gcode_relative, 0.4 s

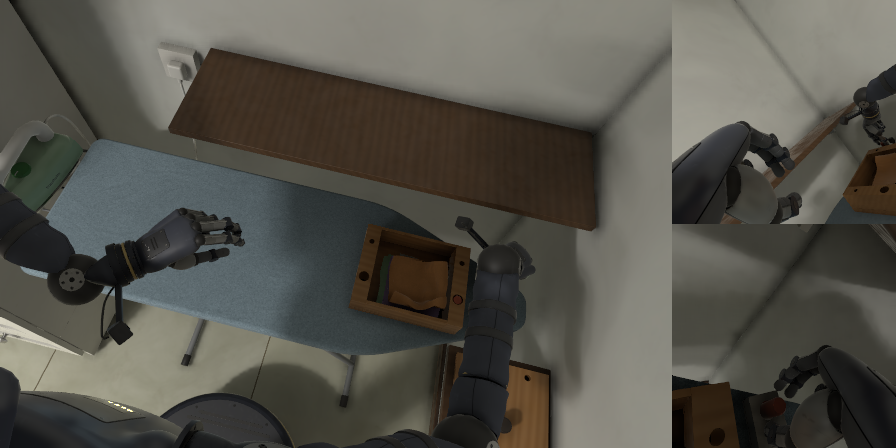R 576 -569 930, 0 0 -100, 73 -68 0, 34, tips 15 22 124, 24 71 126, 6 71 125, -10 40 66, -22 40 59. L 401 -55 1149, 47 -57 -67, -43 51 -74, 24, tips 15 -27 124, 23 -67 125, 7 -66 125, -10 -40 66, -21 -39 60. Base. Camera 120 -253 1833, 47 5 -88, 22 -97 7

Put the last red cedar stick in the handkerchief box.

T1 G91 G1 X0.1 Y-0.1 Z-2.4
T2 G91 G1 X0.0 Y0.0 Z0.0 A0.0 B0.0 C0.0 S24.1
